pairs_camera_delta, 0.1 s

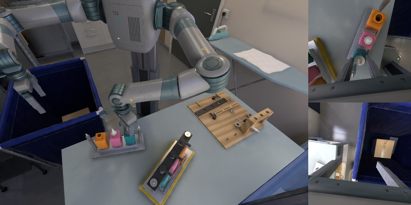R -604 -2 748, -1 67 74, -46 -66 59, 128. L -135 144 726, -1 67 74, -67 -55 49, 47. Base. Camera 789, 1 -67 -74

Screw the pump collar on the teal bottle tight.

R: position x=+0 y=+0 z=+0 rotation rx=+0.0 ry=+0.0 rz=+0.0 | L: position x=+0 y=+0 z=+0 rotation rx=+0.5 ry=-25.3 rz=-28.0 | base forward=+0 left=+0 turn_left=+0.0
